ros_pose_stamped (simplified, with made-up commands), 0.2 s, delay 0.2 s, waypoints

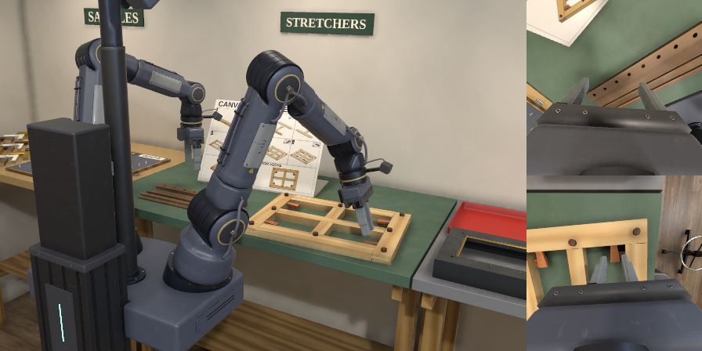R 339 -463 54, 2 -33 -94, -100 -10 1, 26. L 445 157 102, 0 1 -100, -61 -79 -1, 91. Base. Camera -840 -816 560, 83 46 -30, 49 -87 2
right_pose: {position: {x: 0.3393, y: -0.4627, z: 0.0540}, orientation: {x: 0.731, y: -0.662, z: 0.121, w: 0.118}}
right_gripper: {position: 0.0259}
left_pose: {position: {x: 0.4447, y: 0.1569, z: 0.1024}, orientation: {x: -0.946, y: 0.324, z: -0.001, w: 0.003}}
left_gripper: {position: 0.0914}
base: {forward: 0.0000, left: 0.0000, turn_left: 0.000}

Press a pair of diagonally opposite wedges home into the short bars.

right_pose: {position: {x: 0.3392, y: -0.4624, z: 0.0542}, orientation: {x: 0.732, y: -0.658, z: 0.128, w: 0.119}}
left_pose: {position: {x: 0.4586, y: 0.0371, z: 0.0865}, orientation: {x: -0.982, y: 0.187, z: -0.003, w: 0.002}}
base: {forward: 0.0003, left: 0.0000, turn_left: 0.000}
